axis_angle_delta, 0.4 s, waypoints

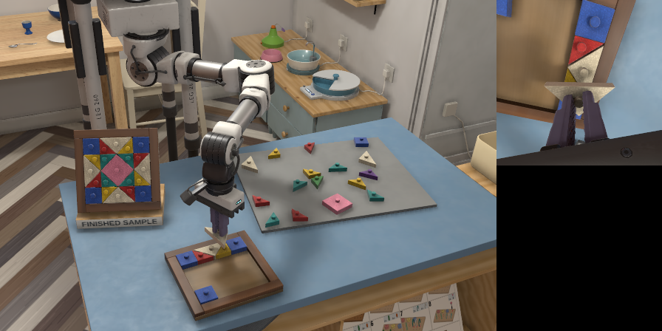R 808 8 84, -1 1 -100, -87 -49 1, 11. Base. Camera 1786 -343 936, -77 33 -54, 39 92 1

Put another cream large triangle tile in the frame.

position: 6.0 -7.5 -0.6; rotation: 0.00 -0.04 -1.00 13.2; gripper: 0.0
base: 0.0 0.0 0.0
